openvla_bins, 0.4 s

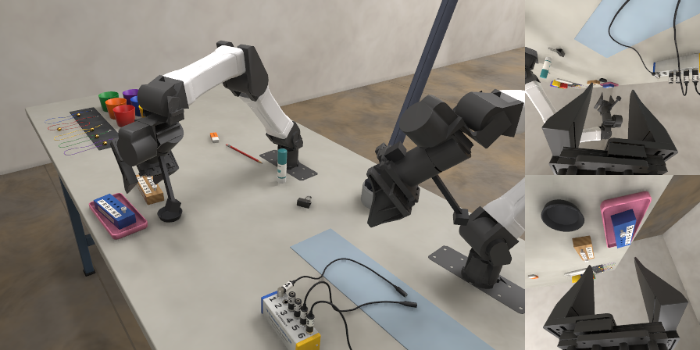R -271 23 960, -58 37 73, -69 26 -68, 70. L 213 70 791, -67 46 58, -37 46 -81, 62. Camera 601, 0 -87 -49

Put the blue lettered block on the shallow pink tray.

129 127 129 129 129 128 237 128 128 128 128 128 128 212
